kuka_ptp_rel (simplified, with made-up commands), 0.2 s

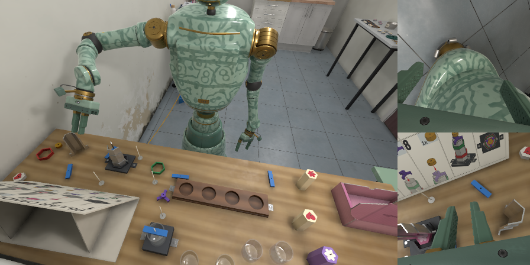R joints 52 79 -51 115 68 -67 -111, 531 -427 1007, 68 -8 -73, -12 -99 0, 20. L joints -26 2 16 48 109 -30 123, 39 289 473, 39 -18 -90, 61 -68 40, 110. Torso joints 337. Base. Camera 931 103 1522, -68 -11 -72, -18 98 3

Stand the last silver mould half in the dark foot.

R: PTP_REL {A1 -0.54, A2 1.08, A3 0.20, A4 -0.19, A5 -2.16, A6 -3.66, A7 8.39}
